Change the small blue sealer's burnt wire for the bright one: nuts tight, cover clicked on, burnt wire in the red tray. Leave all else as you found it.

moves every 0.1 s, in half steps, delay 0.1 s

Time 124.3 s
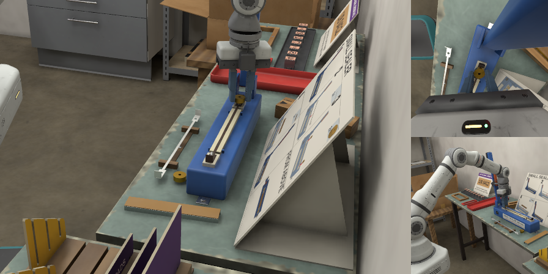C528 R525626536500600500596500527025e440529538

R500500498500518500504
R498500498500596500500
R496500499500626500500
R494498501500630500500
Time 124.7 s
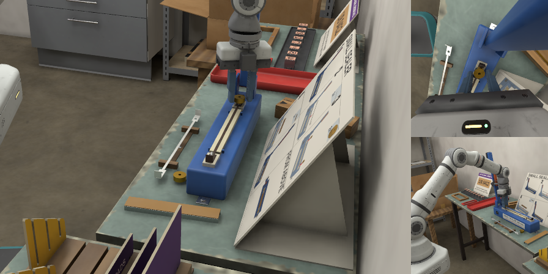C528 R525626536500600500600500509030e440529538

R494498501498630500500
R494498503498630502500
R495500505500630502500
R496500503500578500490
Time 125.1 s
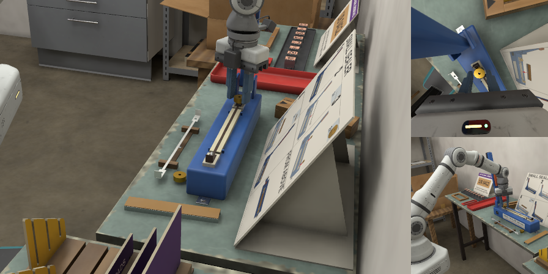C528 R524626536500600500570500429030e440529538

R500500498500482500500
R503500495500404500500
R506500497502374500500
R504500497502370500500
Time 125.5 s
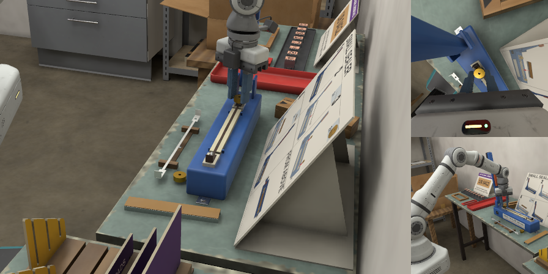C528 R524626536500600500581500441026e440529538

R504500499500368500500
R504500499500368498500
R505498503502368498500
R502498500502422500510
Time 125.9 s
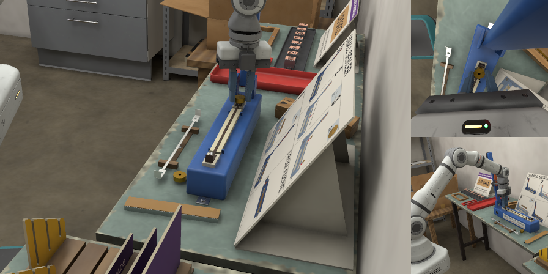C528 R525626536500600500596500526025e440529538

R500498500500516500504
R496500499498594500500
R494500499498626500500
R494500499500630500500
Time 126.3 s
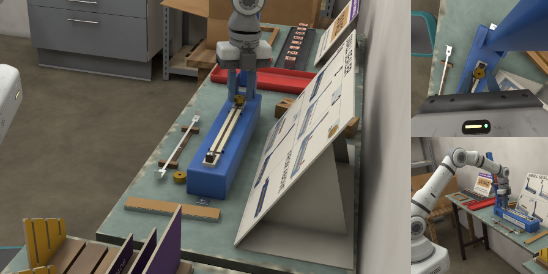C528 R524626536500600500600500499030e440529538

R496498501500630500500
R494498503500632502500
R495500505500632502500
R496500503500578500490
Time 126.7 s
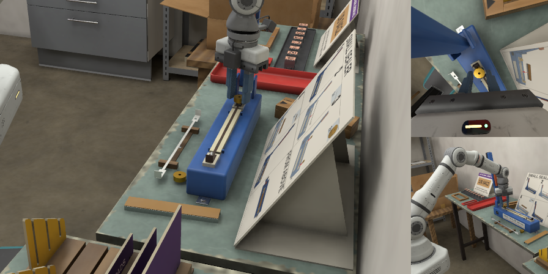C528 R524626536500600500561500421030e439528538

R500500500500482500500
R504498497500404500500
R504498497500372500500
R504498497500368500500
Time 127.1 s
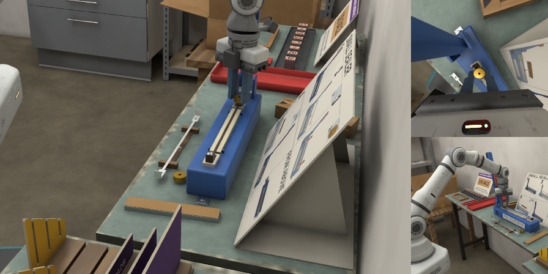C528 R524626536500600500587500451025e440529538

R504500499502368500500
R506500501502368500500
R504500501502368500500
R504500501500396498500
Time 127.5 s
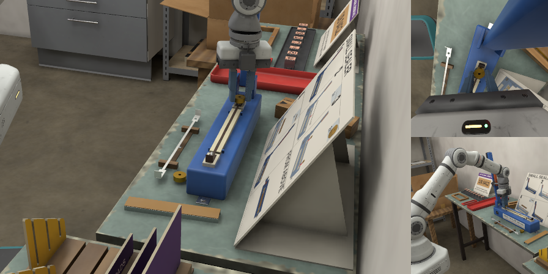C528 R525626536500600500596500527025e440529538

R502500502500444498500
R500500500500482500500
hold
hold
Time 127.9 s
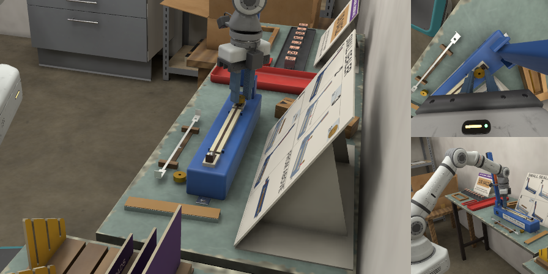C528 R525626536500600500581500559024e441530538

R500500498500550500510
R498500498500600500505
R496500499498628500500
R494500499498630500500
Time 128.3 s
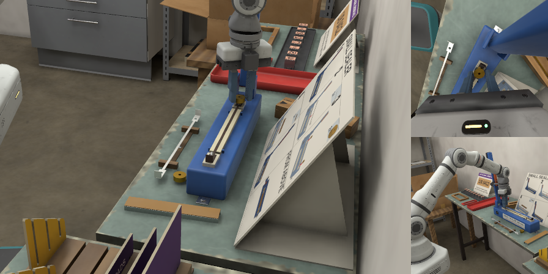C528 R525626536500600501598500521030e440530538

R494498501498630500500
R494498503500632500500
R494498503500632500500
R496500503500614500490
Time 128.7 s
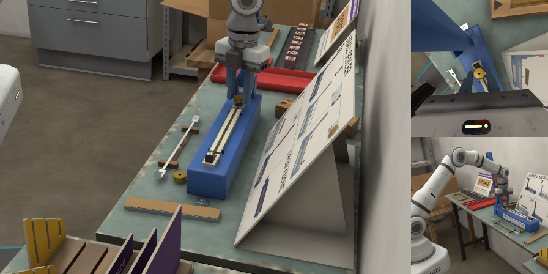C528 R524626536500600500569500428029e439528538

R498498500500530500500
R502500498500438502500
R504500497500382502500
R504500497500370500500
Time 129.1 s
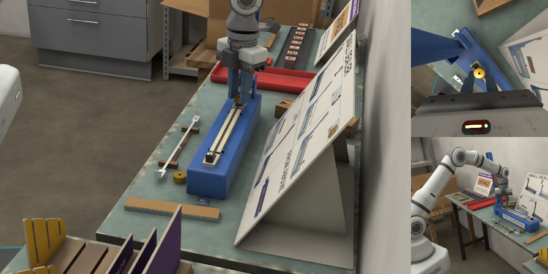C528 R524626536500600500574500433025e439528538

R504500499502370498500
R506500499502370500500
R506500501502370500500
R504500501500386500510
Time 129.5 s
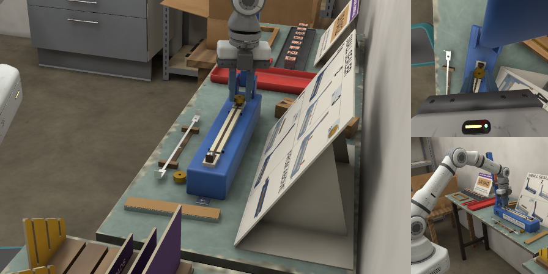C528 R525626536500600500599500516025e440529538

R500500500500468498505
R498500500500560500500
R494500499500618500500
R494498499500630500500
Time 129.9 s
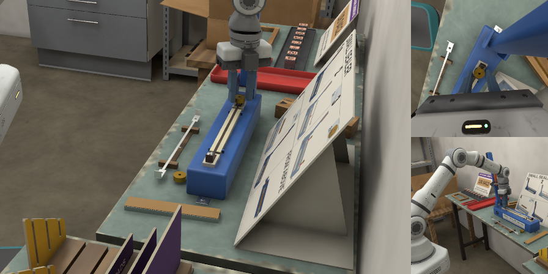C528 R525626536500600500600500510030e440529538

R494498501498632500500
R496498503498630500500
R496500503500630500500
R496500503500614500490
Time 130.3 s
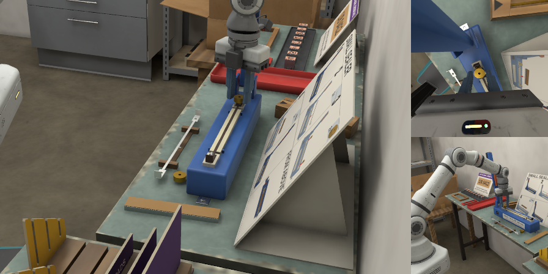C528 R524626536500600500578500437030e440529538

R498498500500532500500
R502500500500440500500
R504500497500382500500
R504500497502370500500
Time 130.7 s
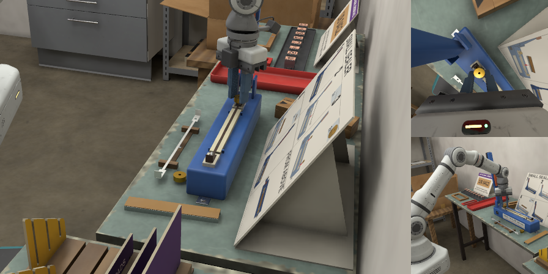C528 R524626536500600500574500432025e439528538

R504500499502368500500
R506500499502370500500
R506500501500370500500
R505500503500386500510
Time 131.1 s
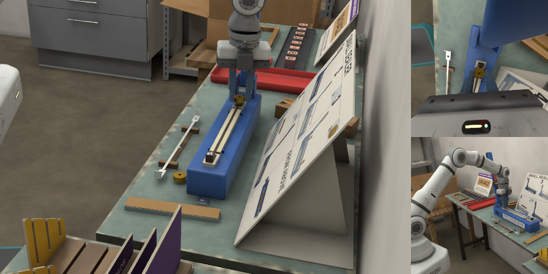C528 R525626536500600500599500516025e440529538

R500500502500468500505
R496500501500560500500
R494500499500618500500
R494498499500630500500
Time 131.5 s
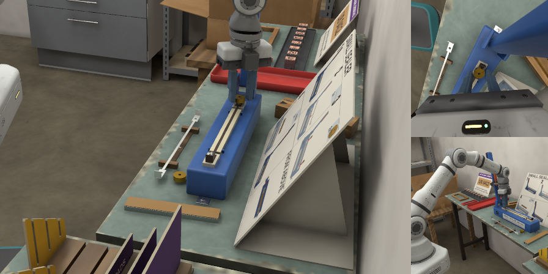C528 R525626536500600500598500521030e440530538

R496498501498632500500
R496498503498630500500
R494500503498630500500
R496500503500614500490
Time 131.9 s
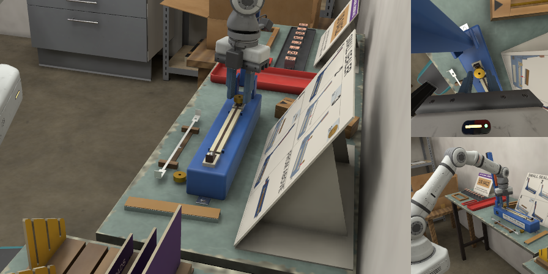C528 R524626536500600500578500437030e440529538

R498500500500532500500
R502500498500440500500
R503500495500382500500
R504500497502370500500
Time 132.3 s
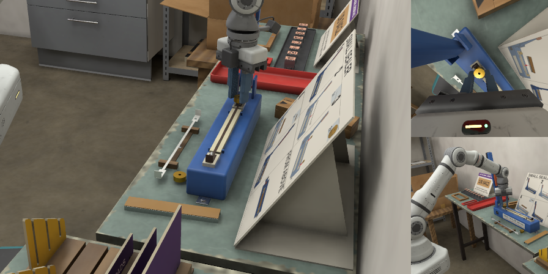C528 R524626536500600500574500433025e439528538

R504500499502370500500
R506500499500370500500
R506500501500368500500
R504500501502378500500
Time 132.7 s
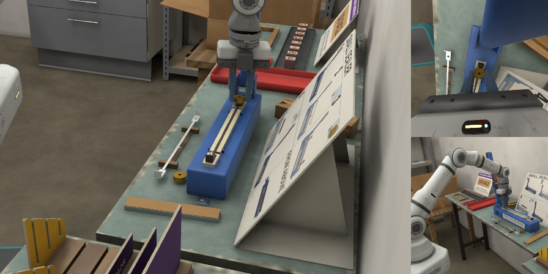C528 R525626536500600500599500516025e440529538

R502500502502420500500
R500500500500466498500
hold
hold
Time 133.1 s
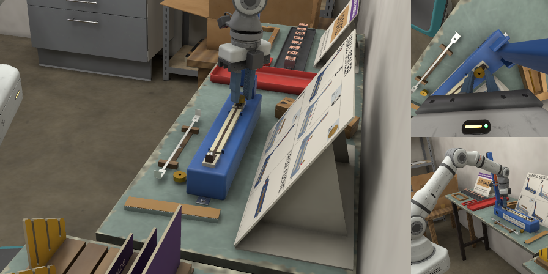C528 R525626536500600500581500559025e440530538

hold
R498500500500550500510
R498500498500600500505
R496500499500628500500
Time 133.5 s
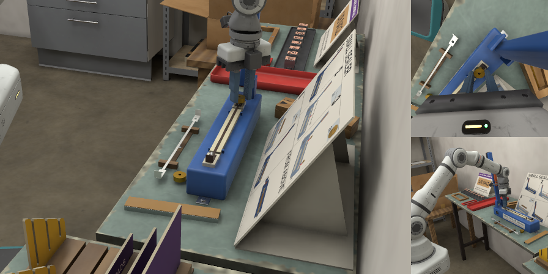C528 R525626536500600500591500541025e440529538

R494498499500630500500
R494498501500630502500
R494498501500630502500
R496500503500630500500
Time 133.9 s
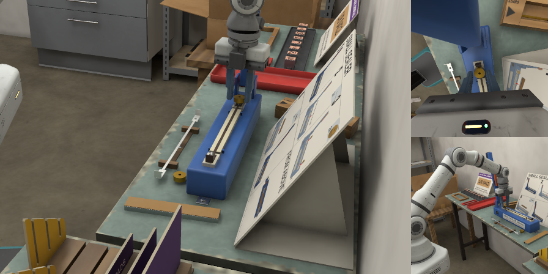C528 R524626536500600500589500455030e440529538

R497498505498614500490
R498498502500532500500
R502500498500438500500
R504500497502382500500
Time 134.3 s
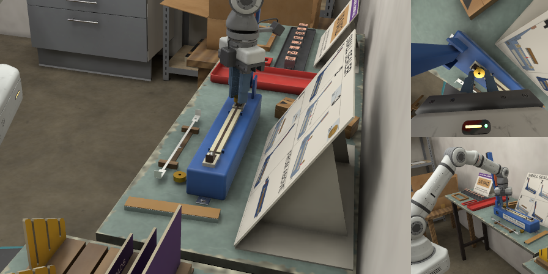C528 R524626536500600500566500425025e439528538

R504500497500370500500
R504500497500368500500
R504498499500368500500
R504498501502368500500
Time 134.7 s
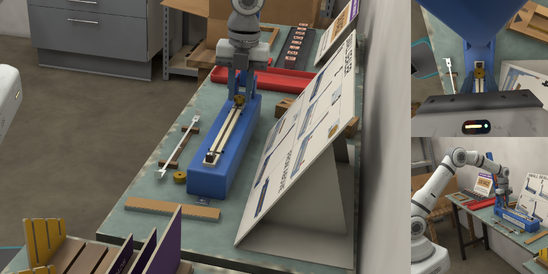C528 R525626536500600500600500505025e440529538

R504498501502386500510
R502500500500468498504
R498500498498560500500
R494500499500616500500
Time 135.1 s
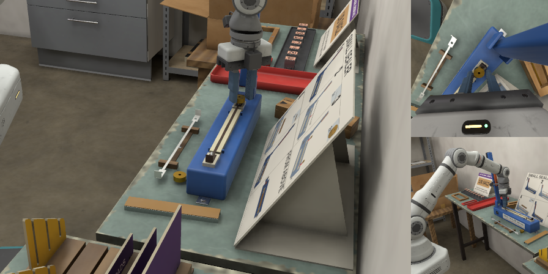C528 R525626536500600500592500540029e440530538

R494498501500630500500
R494498501500630500500
R494498503498630500500
R496500503500630500500
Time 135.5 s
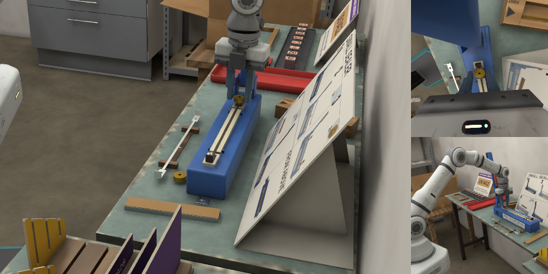C528 R524626536500600500590500456029e440529538

R497500505500614500490
R498500500500532502500
R500500498500440502500
R502500498500382500500
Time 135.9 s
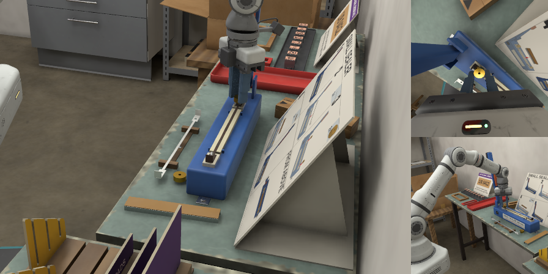C528 R524626536500600500559500419025e439528538

R504500497502370500500
R506500499502368500500
R506500499502368500500
R506498501500368498500
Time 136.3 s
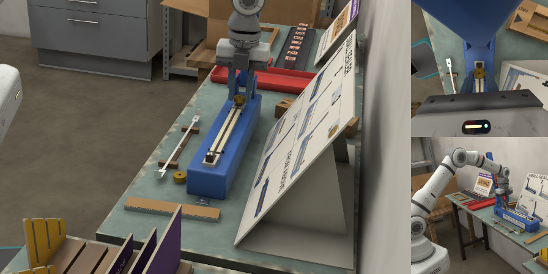C528 R525626536499600500600501493026e440529538

R504498501500386498510
R502500502500468500504
R498500498500560500500
R494500499500616500500
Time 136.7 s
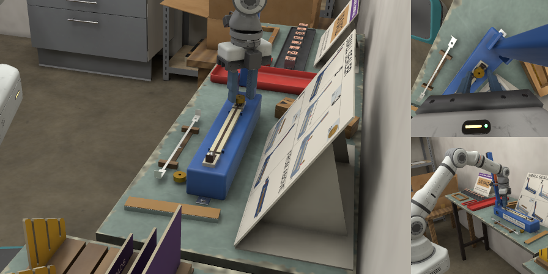C528 R525626536500600500592500540035e440530538

R492498499500628500500
R494498501498630500500
R496500501498630500500
R496500503500630500500
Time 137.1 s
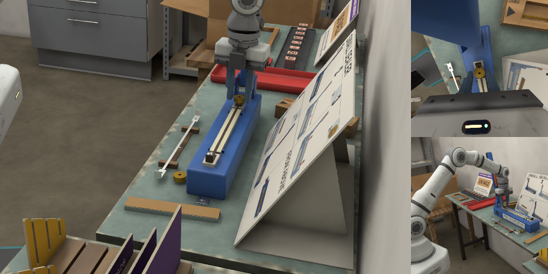C528 R524626536500600500589500455029e440529538

R497498505500614500490
R498498500500532500500
R502500498500440500500
R504500497500382500500
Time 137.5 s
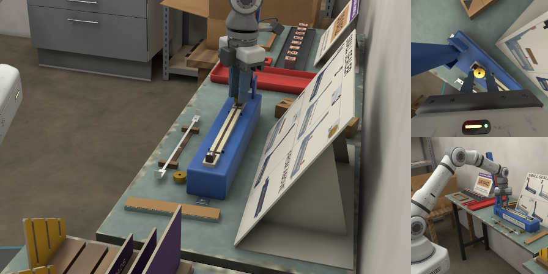C528 R524625536500600500566500425025e439528538

R504500497500370500500
R504500499500368500500
R504500499502368500500
R504500501502368500500
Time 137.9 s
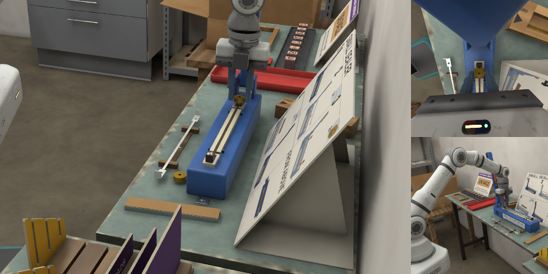C528 R525625536500600500600500493026e440529538

R504500501500378500500
R504500499500418500500
R502500500500464500500
hold
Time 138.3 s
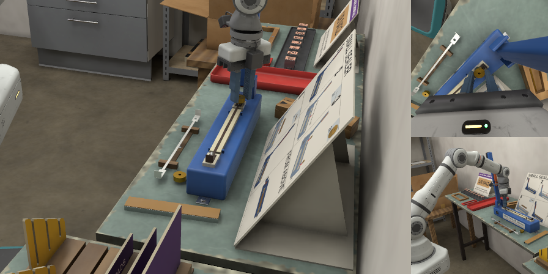C528 R525626536499600500581501558025e441530538

hold
R498500500500550500510
R496500499500598500505
R496500499498628500500
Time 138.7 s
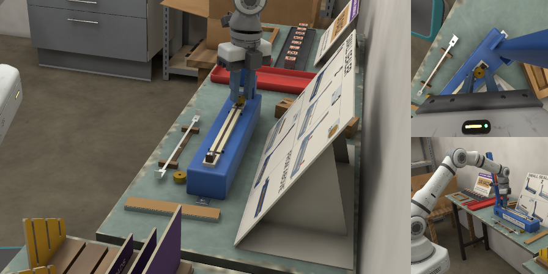C528 R525626536500600500591500541024e441530538

R494500501498630500500
R494500501498630500500
R494500503500630500500
R494500503500630500500
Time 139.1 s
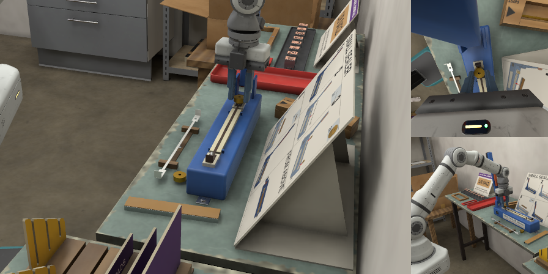C528 R524626536500600500590500456028e440529538

R496498503500614500490
R498498500500532500500
R502498500500440500500
R504498497500382500500
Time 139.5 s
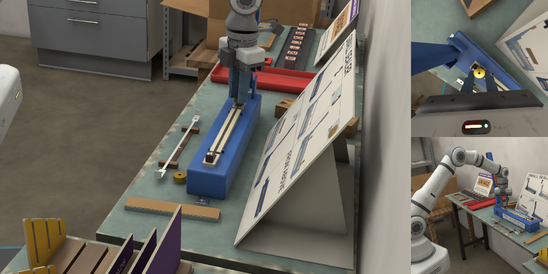C528 R524626536500600500566500425024e439528538

R504498497500370500500
R504498499500370500500
R504498499502370500500
R504498501502368500500
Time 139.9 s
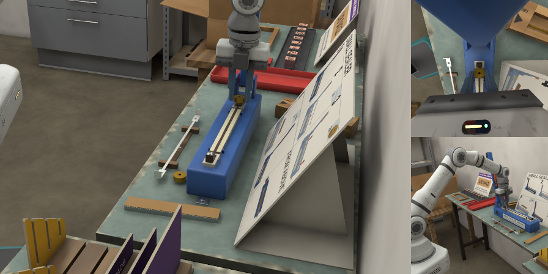C528 R525626536500600500600500504024e440529538

R504498501502386500510
R502500502500468500506
R498500498500562500500
R494500499498618500500
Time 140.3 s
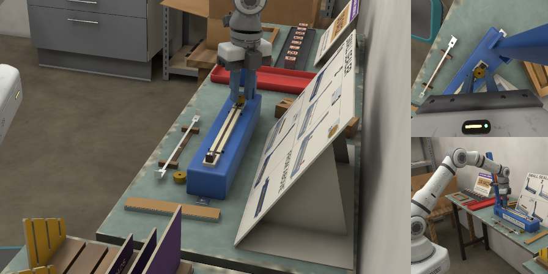C528 R525625536500600500591500541028e440530538

R494500499498630500500
R494500501498630500500
R494498503500630500500
R494498503500630500500
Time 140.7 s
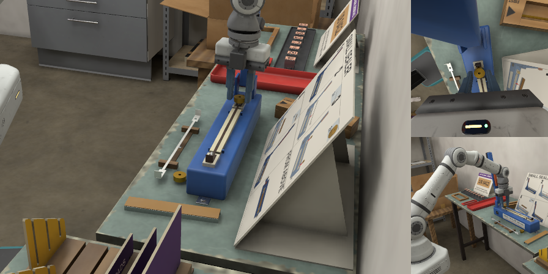C528 R524626536500600500584500446030e439528538

R497498505500614500490
R500500500500532500500
R502500498500440500500
R503500495500382500500
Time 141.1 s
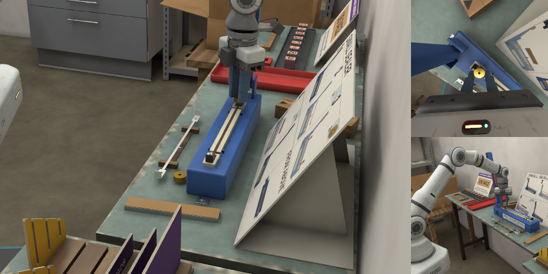C528 R524625536500600500566500425024e439528538

R504500497500370500500
R504500497500370500495
R504500499500370500500
R506500501502368500500
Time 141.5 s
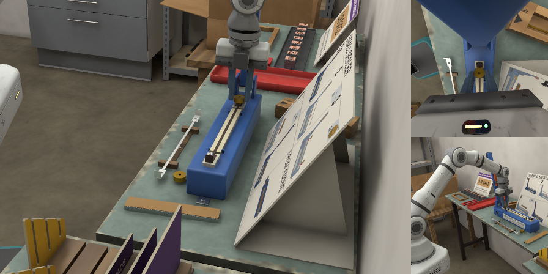C528 R525625536500600500600500504024e440529538

R504500501502386500510
R502500500500468500506
R498500498500562500500
R494500499500618500500
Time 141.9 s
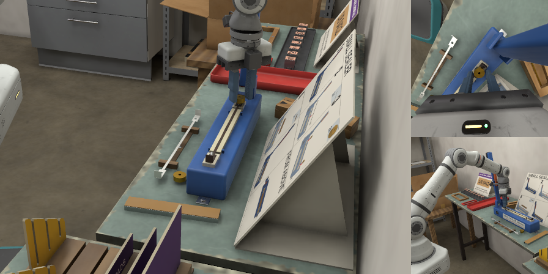C528 R525625536500600500591500541031e440530538

R494500499500630500500
R494498501498630500500
R496498503498630500500
R495498505498630500500
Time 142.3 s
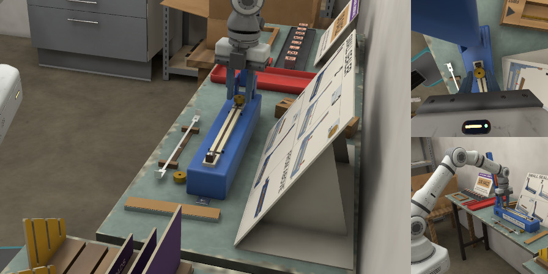C528 R524625536500600500589500455030e440529538

R497500505500614500490
R498500500500532500500
R502500498500440500500
R503498495500382500500
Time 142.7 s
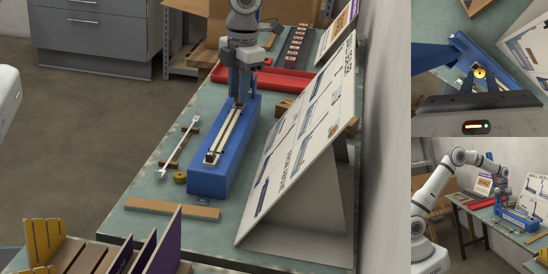C528 R524625536500600500559500419025e439528538

R504498497502370500500
R504500497502370500500
R506500499500370500495
R506500501500368500500
